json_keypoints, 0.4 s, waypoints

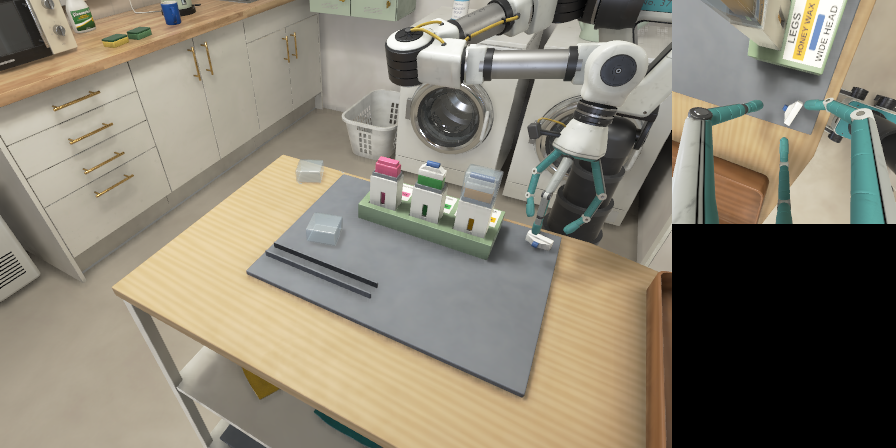R 426 -62 77, 21 -4 -98, -95 21 -21, 72, tips 0 -43 199, 36 21 200, -37 21 200. Base. Camera 1164 -42 601, -63 -44 -64, -56 83 -3
{"arm": {"points": [401.0, -57.7, 194.4, 470.3, -71.6, 87.1, 382.5, -52.7, 67.3], "thumb": [0.0, -42.7, 199.2], "index": [36.5, 21.2, 199.5], "middle": [-36.5, 21.3, 199.5]}, "base": [0.0, 0.0, 0.000]}

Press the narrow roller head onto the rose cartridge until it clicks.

{"arm": {"points": [399.5, -58.9, 189.7, 468.5, -72.7, 82.2, 380.5, -53.8, 62.7], "thumb": [0.0, -42.8, 199.2], "index": [36.7, 21.4, 199.5], "middle": [-36.8, 21.5, 199.6]}, "base": [0.0, 0.1, 0.000]}
